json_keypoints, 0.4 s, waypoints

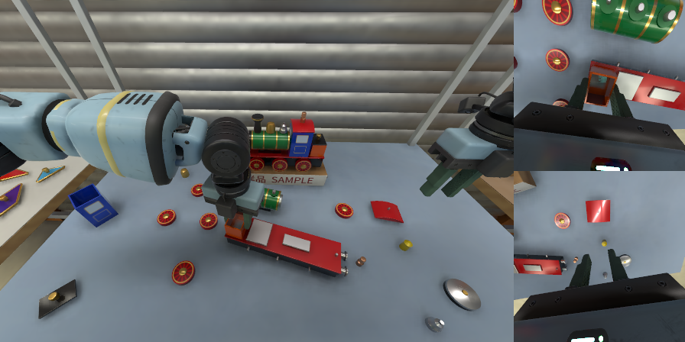R 469 -340 180, 1 0 -100, 0 -100 0, 32. L 450 57 75, 1 0 -100, -28 -96 0, 39. Base. Camera 220 4 448, 73 3 -68, 4 -100 0
{"right": {"points": [468.1, -340.5, 300.0, 469.0, -314.4, 180.0, 469.1, -366.2, 179.9]}, "left": {"points": [449.3, 57.8, 195.0, 442.3, 29.1, 75.1, 458.4, 85.4, 75.0]}, "base": [0.0, 0.0, 0.000]}

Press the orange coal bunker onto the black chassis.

{"right": {"points": [470.6, -340.7, 299.2, 471.2, -314.5, 179.3, 471.3, -366.4, 179.2]}, "left": {"points": [449.7, 58.5, 197.1, 443.6, 33.9, 77.2, 457.1, 81.1, 76.9]}, "base": [0.0, -0.1, 0.000]}
